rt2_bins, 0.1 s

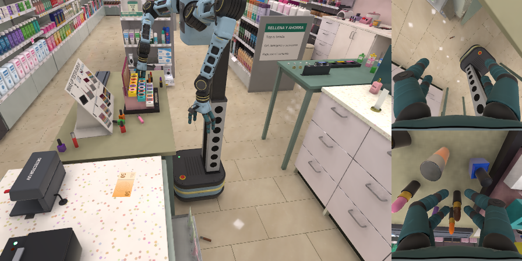R 398 -166 954, 25 3 -97, -13 99 0, 27, tips 18 -22 131, 19 21 131, -19 22 131, -19 -22 131. L 85 477 985, 0 0 -100, 64 -77 0, 100, tips 18 58 131, 19 -58 131, -19 -57 131, -19 58 131. Base. Camera 286 1383 1610, -15 -80 -58, -99 17 3

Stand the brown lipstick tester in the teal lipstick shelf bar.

0 128 128 127 128 128 128 212 128 130 128 128 126 128 128 126 128 128 130 128 128 128 128 128 128 128 27 128 128 128 128 128 128 128 128 128 128 128 128 128 128 128
